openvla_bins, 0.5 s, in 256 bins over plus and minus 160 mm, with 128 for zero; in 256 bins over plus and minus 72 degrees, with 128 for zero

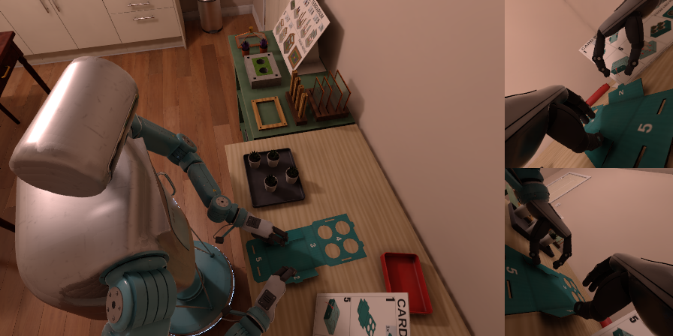R 99 327 794, 53 4 85, 39 -90 -21, 31, tips 15 24 124, 21 69 126, 4 69 125. L 80 246 893, 58 59 56, -75 12 65, 29, tips 16 -25 124, 21 -69 125, 4 -69 125. Base. Camera 917, -2 -54 -84

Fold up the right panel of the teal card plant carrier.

130 155 148 127 133 123 81 128 128 128 128 128 128 128 128 128 128 128 128 128 128 128 142 127 127 128 128 128 128 128 128 128 128 128 128
